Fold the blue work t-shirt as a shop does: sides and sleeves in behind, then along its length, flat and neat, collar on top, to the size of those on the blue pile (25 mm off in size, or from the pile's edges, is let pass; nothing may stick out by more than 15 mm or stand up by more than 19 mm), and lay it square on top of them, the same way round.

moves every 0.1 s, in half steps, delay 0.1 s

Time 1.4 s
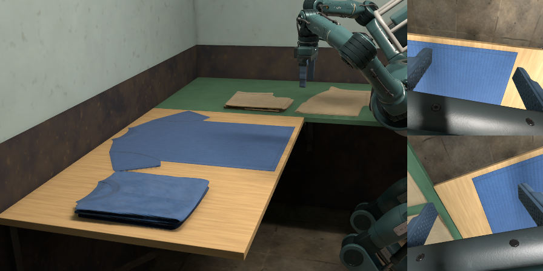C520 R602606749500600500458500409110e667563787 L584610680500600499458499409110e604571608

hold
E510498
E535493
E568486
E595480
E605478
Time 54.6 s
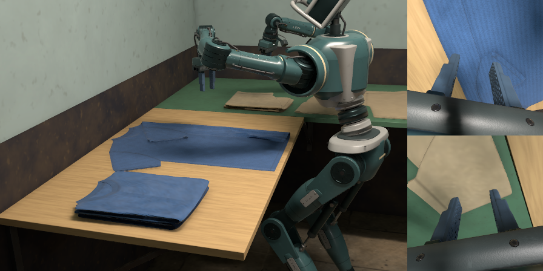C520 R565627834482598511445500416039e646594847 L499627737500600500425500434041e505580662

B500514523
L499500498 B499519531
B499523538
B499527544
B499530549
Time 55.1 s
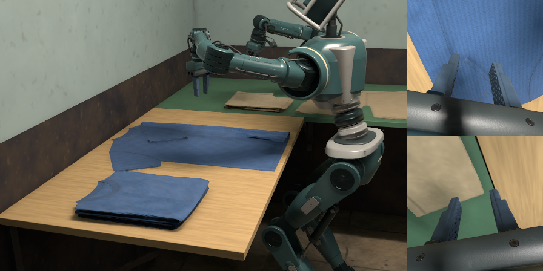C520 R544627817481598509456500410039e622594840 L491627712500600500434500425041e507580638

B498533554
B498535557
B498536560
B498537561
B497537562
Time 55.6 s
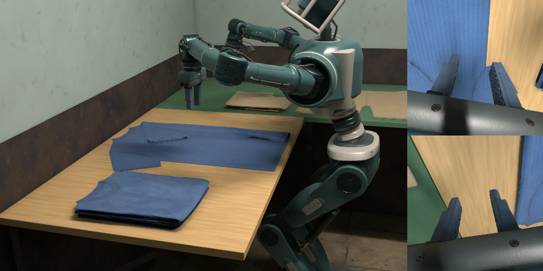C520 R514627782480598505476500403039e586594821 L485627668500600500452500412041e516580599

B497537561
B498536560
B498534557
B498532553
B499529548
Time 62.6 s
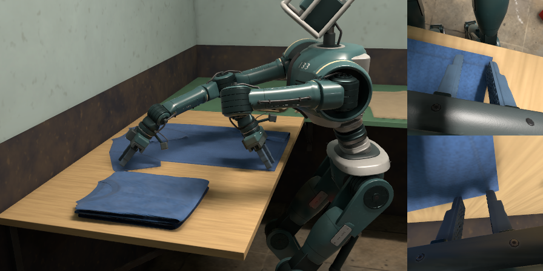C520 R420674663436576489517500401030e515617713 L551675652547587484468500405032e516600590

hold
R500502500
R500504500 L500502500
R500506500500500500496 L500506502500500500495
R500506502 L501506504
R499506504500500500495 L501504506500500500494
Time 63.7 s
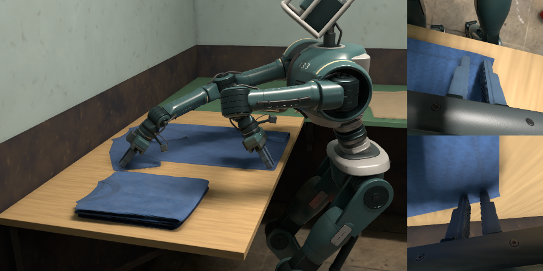C520 R420676665436576489517500401011e515618714 L552676654547587484468500405013e516601592

R500508508502500498497 L501506504500500500496
R500510508 L501504506
R500510508500502498497 L501504506500500500497
R500508508 L503506506
R500508508
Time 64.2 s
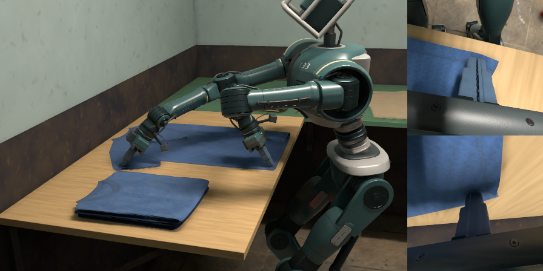C520 R420676666436576489516499401000e515618714 L552676655548586484468500405000e516601594

R499510506502500500500 L500504502
hold
R501508506
hold
L500506500
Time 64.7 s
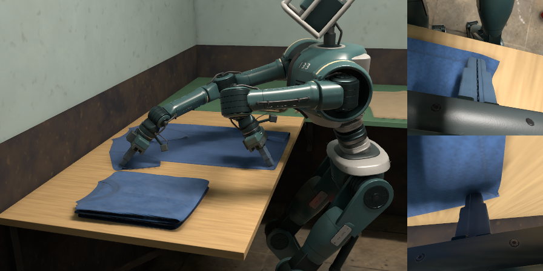C520 R420676666436576489517500401000e515618715 L552676655548586484468500405000e516601594

R499510504
L500504500
hold
hold
R501508504 L500506500
hold
hold
L500504500
R501510504
hold
hold
L500506500
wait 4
L500504500
hold
hold
hold
L500506500
R501508504
hold
R501510504
hold
L500504500
hold
hold
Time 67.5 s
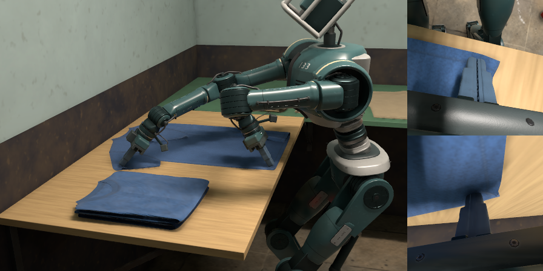C520 R420676666436576489517500401000e515618715 L552676656548586484468500405000e516601594

L500506498
hold
hold
hold
hold
L500504500
hold
L500506498
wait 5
L500504500
hold
L500506498
hold
hold
hold
hold
R501500504501502496500 L500496500
R501490504501502496516 L500488498500498500516
R498484502 L499486496
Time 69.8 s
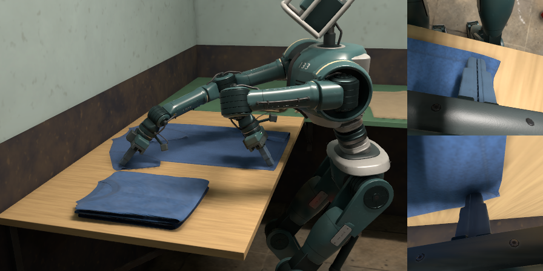C520 R420676666437577490516500401003e515618715 L552675655548586484469500405000e516601594

R500484500502500498530 L499488496500500502533
R502490498 L499494496
R501494496500500500529 L499498494500500500531
R502500498 L499500494
R500504500 L497502496
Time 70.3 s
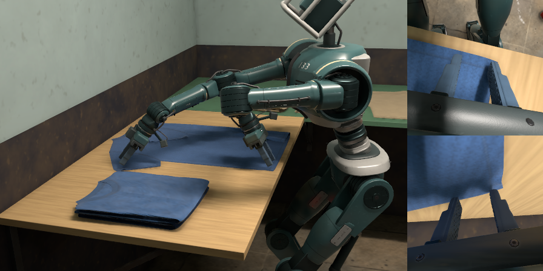C520 R420673666438578490516500401048e515616715 L552673654547587485469500405045e516600592

L498504498
L500502498
hold
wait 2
R501502504500500500503 L501504504500500500503
R501504506498500502504 L501506508500500500505
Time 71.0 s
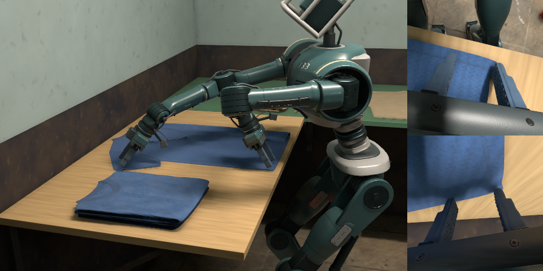C520 R420674666438578490516500401050e515617715 L552673654547587485469500405049e516600592

R500504510 L502506510
R500504508500498502500 L501504508
L501502506
R500502502
hold
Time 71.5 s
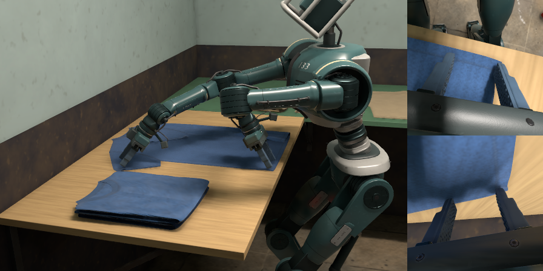C520 R420674668437577489517500401054e515617718 L552674656547587485469500405054e516601594

hold
hold
R500502500 L500502498
R500506500500500500495 L500506500500502500495
R500508502 L500506502
R499506504500500500490 L501504504500500500493
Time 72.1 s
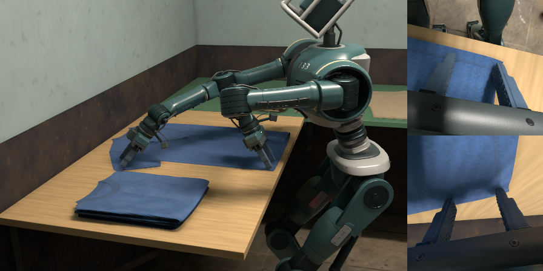C520 R420675668437577489517500401050e515618718 L552675656547587484468500405049e516601594

R499504506 L501504506500500500492
R499506504500500500495 L501504506500500500491
R499506504 L501504506500500500497
R499506504500500500492 L503506506500500500497
R499508506 L503506506
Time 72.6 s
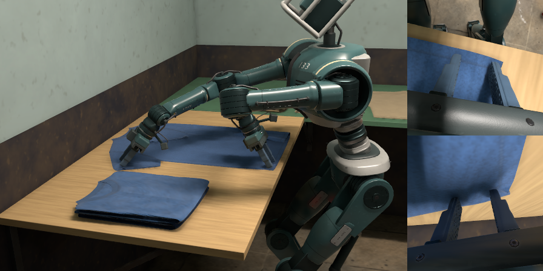C520 R420676669436576489517500401032e515618718 L553676657547587484468500405037e516602596

R500508508500500500497 L501504506500500500490
R500510508 L501504506
R500510508500500498494 L501506506500500500496
R498510511 L501506506
R498508511502502498495 L501504506500498500495
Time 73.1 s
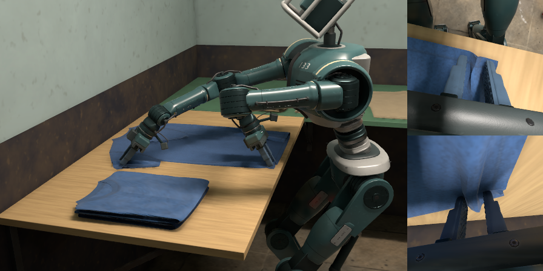C520 R419676670436576488517499402023e515618719 L553676659547587484468500405023e516602597

R498510513 L503504506
R500510510502500500495 L503506506500500500494
R500508510 L503504507
R500508510502500498495 L501504506500500500496
R498510511 L501506506
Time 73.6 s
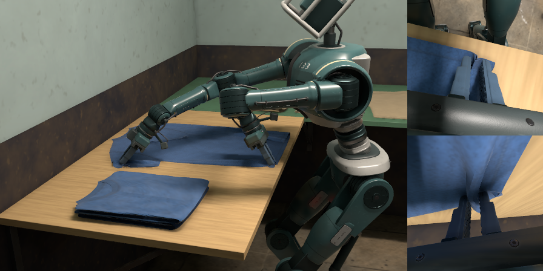C520 R419676672436576489517500402010e515618720 L554676660547587484468500405009e516602598

R498510511500502498497 L501506506500500500497
R500508510 L503504507
R500510510 L503504506
L501506504
R499508506
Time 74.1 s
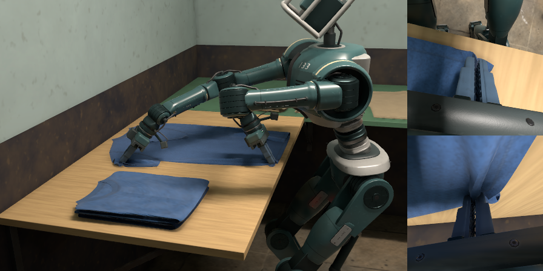C520 R419676673436576488517499401004e515618722 L554676662547587484468500405004e516603600

L500504502
R499510506
L500506502
hold
hold
hold
R499508506 L500504500
hold
R499510506
L500506500
hold
hold
hold
hold
L500504500
hold
R499508504 L500506500
hold
hold
R499510504
hold
L500504500
hold
L500506500
hold
R499508504
hold
hold
hold
R501510504 L500504500
hold
L500506500
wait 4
R499508504
L500504500
R499510504
L500506500
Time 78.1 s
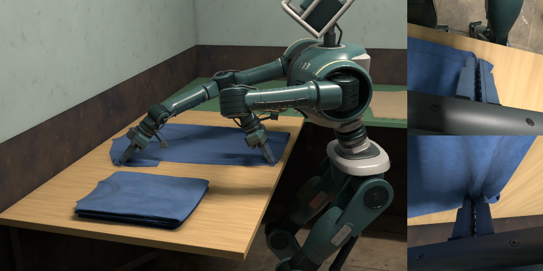C520 R419676674436576489517499401004e515618722 L554676662547587484468500405004e516603600

hold
R501508504
hold
R499510504
hold
L500504500
hold
L500506500
hold
R499508504
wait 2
R500498508502502498500 L500502500
R500488512504504497500 L500498500500500498500
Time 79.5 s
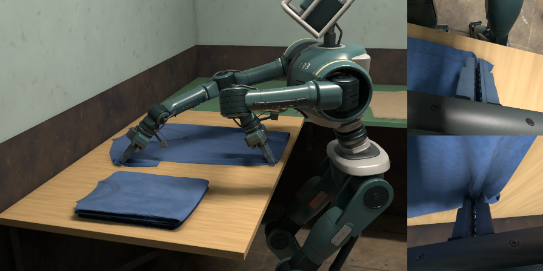C520 R419676674437577489516500401004e515618722 L554676662547587484468500405004e516603600

R503482516502506500500
R505478515500506500500
R504474520500508500500 L500500500
R504470524500510500500 L500498500
R509470527500512500500
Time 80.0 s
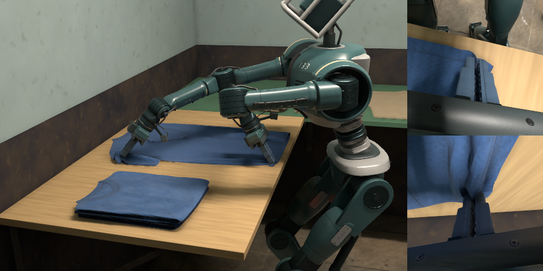C520 R420671678436577494511500401004e515615726 L554675662548586484468500405004e516603600

R510466533500514500500 L500498502
R510462533500514500500 L500498502
R511464535500514500500 L500498502
R511464535500514500500 L502496502
R511464537500512500500 L502494502
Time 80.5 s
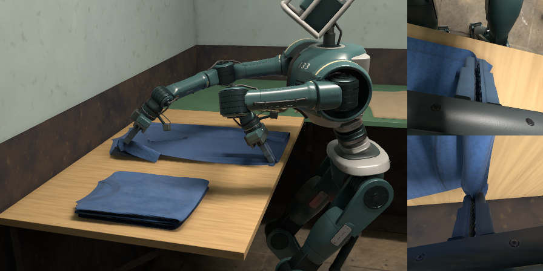C520 R423660688436577502497500400004e515609736 L554675662548586484468500405004e516603600

R511462537500512500500 L503492506
R511462537500514500500 L501490508
R513464536500514498500 L502486510
R513462536500514500500 L504484511
R511462539500514500500 L505484515
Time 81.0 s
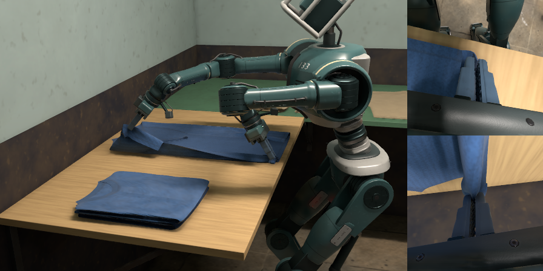C520 R426650698437577510485500401004e517604743 L555671664548586484468500405004e515601602

R511464537500514500500 L505484517
R513466536500514500500 L505484517
R513468538500514500500 L507486517
R514472542500514500500 L507490515
R515480546500514498500 L505492515
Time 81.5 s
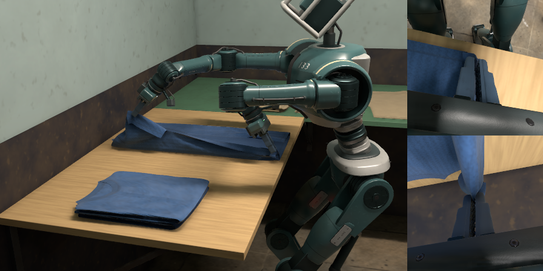C520 R429642707438577517473500404004e519601748 L556668668548586484468500405004e515600605

R515490548500514500500 L505496515
R517500548500514500500 L505500515
R517514548500516500500 L505504515
R514524544500514500500 L505504515
R514532542502514500500 L505506513
